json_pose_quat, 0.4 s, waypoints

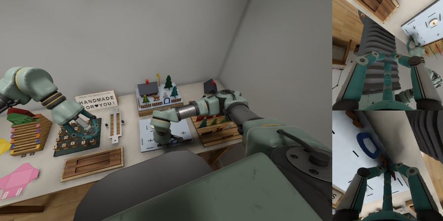R 360 -104 23, 0 -1 -100, -34 94 -1, 5, tips 0 -9 146, 11 7 146, -8 4 146. L 398 159 244, -43 -36 -83, 86 -44 -25, 14, tips 0 15 147, 13 -7 146, -13 -7 147. Base. Head -20 52. Camera 97 -25 672, 58 -21 -79, -34 -94 0
{"right": {"position": [0.360, -0.104, 0.023], "rotation": [0.002, 0.174, -0.985, 0.004], "gripper": 0.005, "thumb": [0.000, -0.009, 0.146], "index": [0.011, 0.007, 0.146], "middle": [-0.008, 0.004, 0.146]}, "left": {"position": [0.398, 0.159, 0.244], "rotation": [0.034, 0.798, 0.527, -0.291], "gripper": 0.014, "thumb": [0.000, 0.015, 0.147], "index": [0.013, -0.007, 0.146], "middle": [-0.013, -0.007, 0.147]}, "base": [0.000, 0.000, 0.000], "head": [-0.349, 0.907]}

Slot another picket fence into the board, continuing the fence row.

{"right": {"position": [0.357, -0.120, 0.075], "gripper": 0.025, "thumb": [0.000, -0.020, 0.146], "index": [0.018, 0.010, 0.146], "middle": [-0.017, 0.010, 0.147]}, "left": {"rotation": [0.033, 0.798, 0.527, -0.290], "thumb": [0.000, 0.016, 0.146], "index": [0.014, -0.008, 0.147]}}
